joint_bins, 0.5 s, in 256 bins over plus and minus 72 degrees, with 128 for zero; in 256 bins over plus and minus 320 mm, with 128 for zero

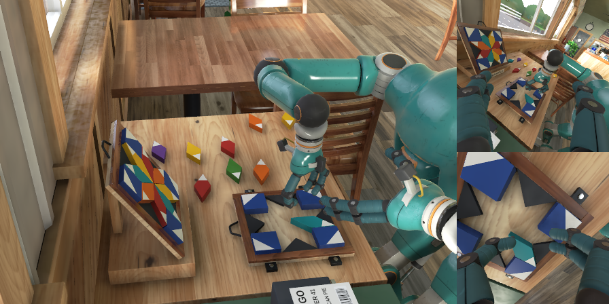R joints 118 43 -64 106 -85 100 62, 451 -9 52, 0 0 -100, -89 -46 0, 48, tips 0 -33 130, 12 31 131, -12 32 131. L joints 68 60 27 99 122 -91 84, 490 252 298, 20 -96 -21, -90 -26 35, 126, tips 0 75 145, 12 -74 147, -12 -74 147. Torso joints 316. Base. Camera 925 829 801, -27 -79 -55, -95 32 1

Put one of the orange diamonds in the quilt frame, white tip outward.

112 169 135 143 131 125 131 96 128 128 128 128 128 128 128 128 128 128 128 128 128 128 128 128 255 128 128 128 128 128 128 128 128 128 128 128 128 128
